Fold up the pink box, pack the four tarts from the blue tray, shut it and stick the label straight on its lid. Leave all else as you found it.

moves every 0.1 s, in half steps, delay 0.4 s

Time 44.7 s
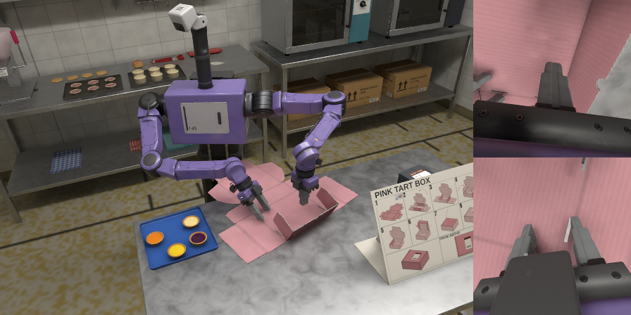C533 R510749534550581469448500415050e401707570 L547729526500600499559499420000e586666600

L520570491e499516494
L495552518
L481532534
L475532541
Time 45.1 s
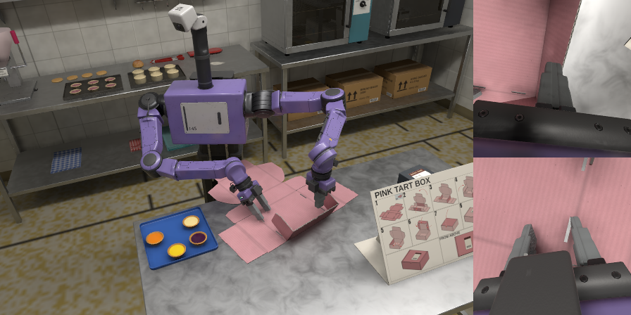C533 R510749534550581469448500415050e401707570 L560727515500600501560501420000e584660593

L481538534
L488542521
L497530512506508504500
L503506507506520504500
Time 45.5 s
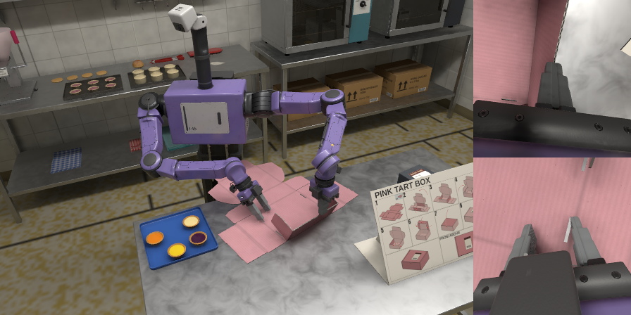C533 R510749534550581469448500415050e401707570 L561732515501600498560497420000e585663595

L511476510505534502500
L518444518504550500500
L520430542502560499500
L524446573500564500500
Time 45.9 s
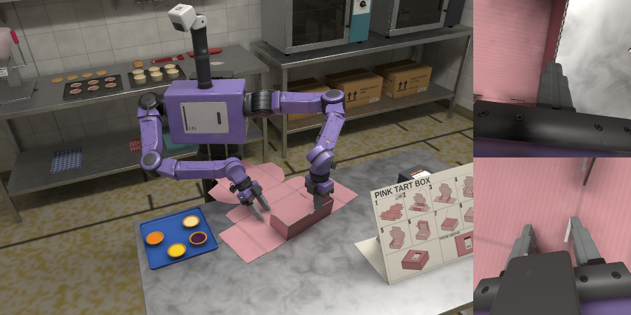C533 R510749534551580468447500415050e401707570 L558731519501600498559497419000e585664597

R500524496 L529476599503564501500
R500514496 L535494616503564501500
R500510496 L536502622502564499500
R500508496 L535502625502564499500
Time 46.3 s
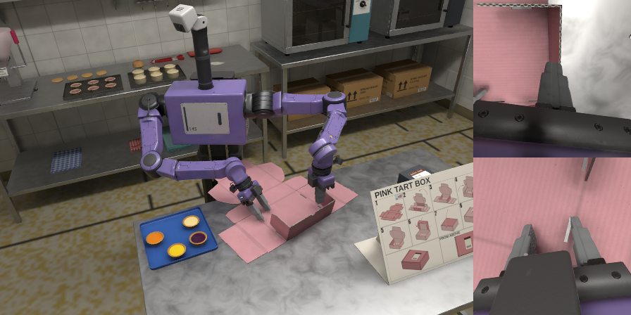C533 R510749534550581469447500415050e401707570 L561722524501600500533499405000e588671605

L531502616502558499500e473556610
L527502598502548499500e475526596
L519502568504532498500e483506568
Le493496537
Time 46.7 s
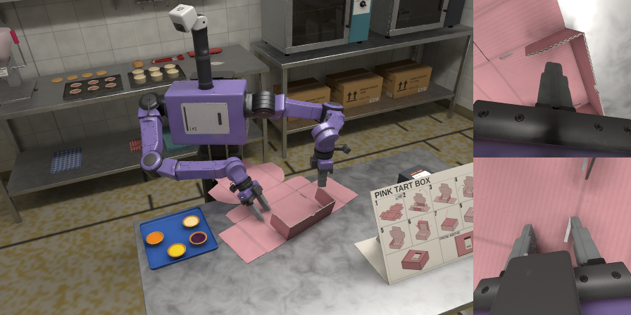C533 R510749534549581469447500415050e401707570 L565720541500600499500499400000e587687619

L504502514
L501502502502502499500
hold
hold
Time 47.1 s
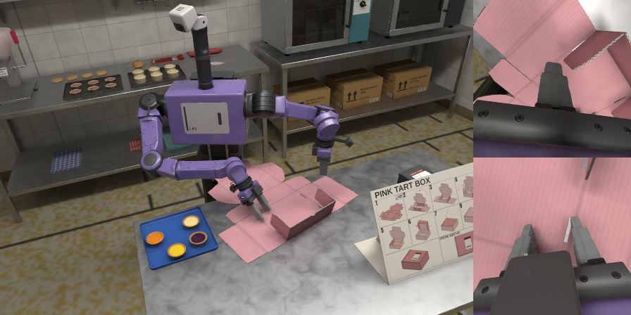C533 R510749534549582470447500415050e401706570 L570720559500600499470499405000e582695637

R498508496
hold
R497508495 L498502496 B500500502
R496508495 L498502496500502500500 B500500503
R496508495501502502500 L497502495 B500500505
R496508495 L497502493 B500500506
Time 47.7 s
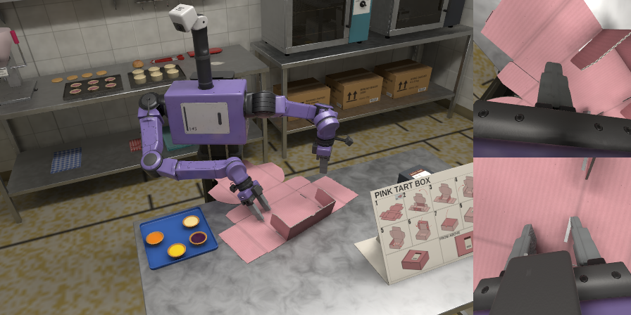C533 R510749534549582470447500415050e401706570 L570720560500600500468500405000e582695638

R496508495500502500500 L496500491 B500500508
R493508494500502500500 L495500489500502500500 B500500509
R490508494500504500500 L492502488500504500500 B500500510
R486508493 L489502485 B500500510
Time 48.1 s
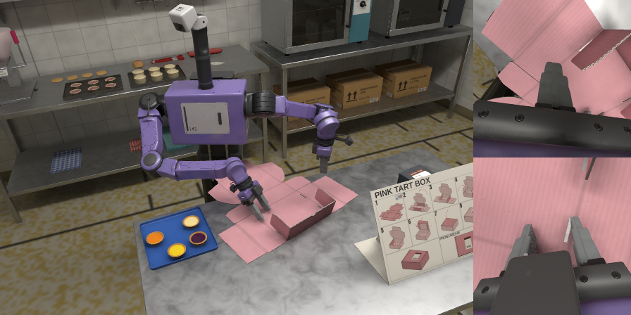C533 R510749534549582470448500415050e402706569 L571720561501600500468500405000e583695638

R483508493501506502500 L487502482500504500500 B500500512
R482508491 L486500480500504500500 B500500513
R480508492500506500500e486510504 L485500478500506500500 B500500514
R479508488500506500500 L484500476500506500500 B501500515
